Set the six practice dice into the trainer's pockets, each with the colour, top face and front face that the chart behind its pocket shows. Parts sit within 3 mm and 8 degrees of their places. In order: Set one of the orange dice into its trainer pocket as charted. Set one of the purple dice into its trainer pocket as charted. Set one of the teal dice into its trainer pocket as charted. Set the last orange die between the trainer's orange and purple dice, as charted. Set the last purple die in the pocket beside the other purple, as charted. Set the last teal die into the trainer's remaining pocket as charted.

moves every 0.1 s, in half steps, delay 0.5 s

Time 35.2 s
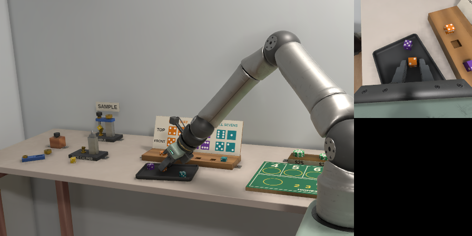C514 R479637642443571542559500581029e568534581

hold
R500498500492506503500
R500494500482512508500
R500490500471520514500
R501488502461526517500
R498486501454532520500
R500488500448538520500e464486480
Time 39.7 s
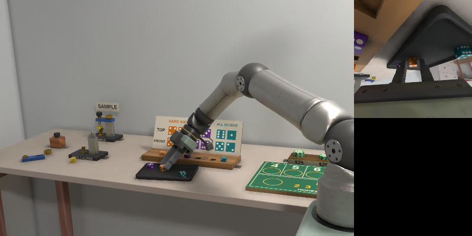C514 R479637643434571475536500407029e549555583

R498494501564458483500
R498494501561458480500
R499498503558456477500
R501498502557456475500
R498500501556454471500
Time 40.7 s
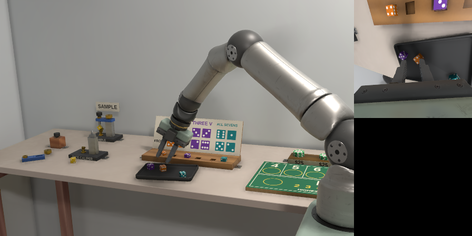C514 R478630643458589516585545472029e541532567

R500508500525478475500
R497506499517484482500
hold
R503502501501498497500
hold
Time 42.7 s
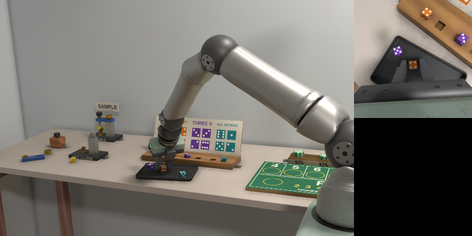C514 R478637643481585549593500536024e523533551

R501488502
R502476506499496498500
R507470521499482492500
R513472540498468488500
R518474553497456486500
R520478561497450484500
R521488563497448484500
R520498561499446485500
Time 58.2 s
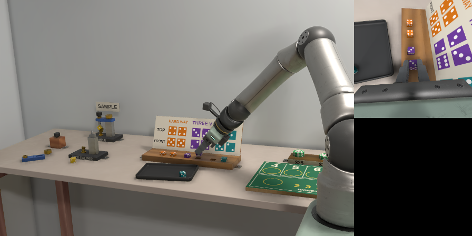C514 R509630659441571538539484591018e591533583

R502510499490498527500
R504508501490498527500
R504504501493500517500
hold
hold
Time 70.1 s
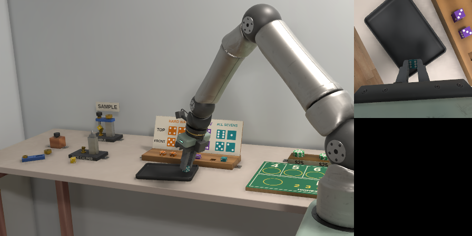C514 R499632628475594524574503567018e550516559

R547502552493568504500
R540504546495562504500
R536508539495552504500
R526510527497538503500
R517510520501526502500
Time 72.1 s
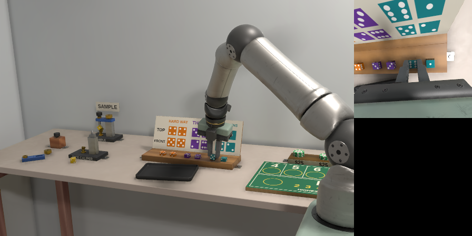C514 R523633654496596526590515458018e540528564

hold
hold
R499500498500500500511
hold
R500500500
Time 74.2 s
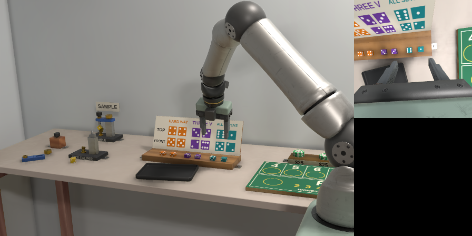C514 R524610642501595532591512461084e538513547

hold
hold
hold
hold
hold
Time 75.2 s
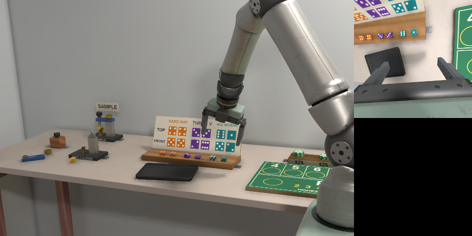C514 R527610628486594531589526463110e552500540

hold
hold
hold
hold
hold
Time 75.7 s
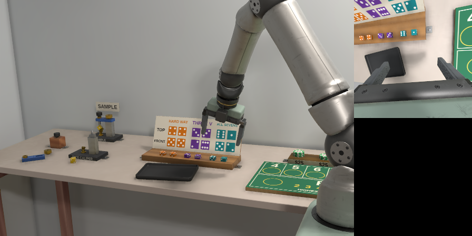C514 R527610628486594531589526463110e552500540

done
